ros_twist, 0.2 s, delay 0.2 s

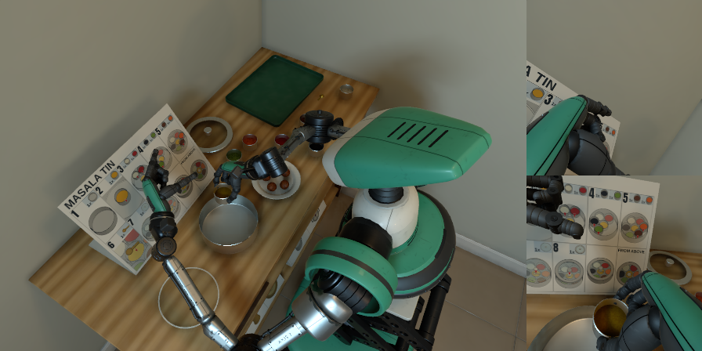R 495 105 131, 16 42 -89, 94 -35 0, 33, tips 15 15 124, 15 80 125, 6 45 63, -10 42 56, -22 42 51. L 598 166 260, 8 -100 2, -92 -8 -37, 72, tips 15 12 123, 15 -106 124, 6 -44 75, -10 -40 66, -21 -39 60. Base. Camera 103 533 999, 30 -50 -81, -86 -51 0

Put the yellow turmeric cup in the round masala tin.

right_twist: {linear: {x: -0.044, y: 0.043, z: -0.024}, angular: {x: 0.00, y: 0.00, z: 0.00}}
right_gripper: {position: 0.018}
right_thumb: {thumb_x: 0.000, thumb_y: 0.000, thumb_z: 0.000}
right_index: {index_x: 0.000, index_y: 0.000, index_z: 0.000}
right_middle: {middle_x: 0.000, middle_y: 0.000, middle_z: 0.000}
right_ring: {ring_x: 0.000, ring_y: 0.000, ring_z: 0.000}
right_little: {little_x: 0.000, little_y: 0.000, little_z: 0.000}
left_twist: {linear: {x: 0.000, y: 0.000, z: 0.000}, angular: {x: 0.00, y: 0.00, z: 0.00}}
left_gripper: {position: 0.071}
left_thumb: {thumb_x: 0.000, thumb_y: 0.000, thumb_z: 0.000}
left_index: {index_x: 0.000, index_y: 0.000, index_z: 0.000}
left_middle: {middle_x: 0.000, middle_y: 0.000, middle_z: 0.000}
left_ring: {ring_x: 0.000, ring_y: 0.000, ring_z: 0.000}
left_little: {little_x: 0.000, little_y: 0.000, little_z: 0.000}
cmd_vel: {linear: {x: 0.000, y: 0.000}, angular: {z: 0.00}}
